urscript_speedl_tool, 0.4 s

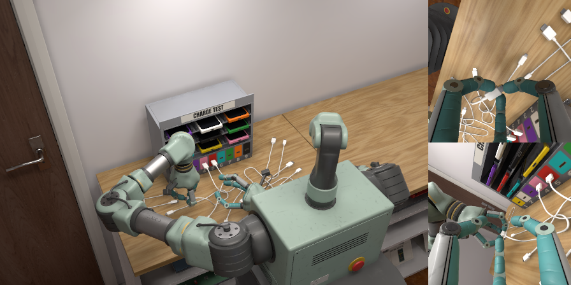R -10 1122 1073, -86 1 51, 1 100 0, 48, tips 0 -33 147, 27 16 147, -27 16 147. L -130 1178 1066, 0 100 -1, -100 0 8, 16, tips 0 15 131, 16 -8 132, -14 -6 133. Base. Camera 1253, -2 66 75, 100 3 0

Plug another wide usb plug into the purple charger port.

speedl(in_tool([-0.038, 0.065, 0.025, 0.00, 0.00, 0.00]), a=5) # right
rq_move(242) # right
set_thumb([0.000, 0.020, -0.006]) # right
set_index([-0.015, -0.009, -0.008]) # right
set_middle([0.015, -0.009, -0.008]) # right
speedl(in_tool([-0.063, -0.050, -0.032, 0.01, -0.01, 0.72]), a=5) # left
rq_move(254) # left
set_thumb([0.000, -0.003, -0.002]) # left
set_index([-0.003, 0.003, -0.004]) # left
set_middle([0.005, 0.002, -0.004]) # left
set_base([0.000, 0.000, 0.000])
